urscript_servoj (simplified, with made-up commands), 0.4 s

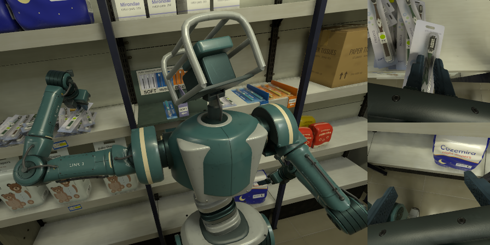R joints -55 17 28 123 63 -45 131, 223 -356 791, 60 23 -77, 35 -94 0, 110. L joints 135 91 -90 108 -91 95 2, 403 479 1285, 65 5 -76, -17 -96 -21, 17. Torso joints 450. Base. Camera -455 163 1595, 87 -13 -48, -19 -98 -9
right: servoj([-0.9580, 0.3010, 0.4807, 2.1397, 1.1043, -0.7790, 2.2880])
right: rq_move(0)
left: servoj([2.3533, 1.5863, -1.5671, 1.8902, -1.5953, 1.6565, 0.0323])
left: rq_move(216)
set_torso([0.450])
set_base([0.000, 0.000, 0.0000])

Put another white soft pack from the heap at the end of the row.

right: servoj([-0.9574, 0.3011, 0.4796, 2.1382, 1.1039, -0.7779, 2.2874])
left: servoj([2.5577, 1.7296, -1.4943, 1.9562, -1.2384, 1.8308, -0.0375])
left: rq_move(222)
set_base([0.000, 0.000, 0.0001])
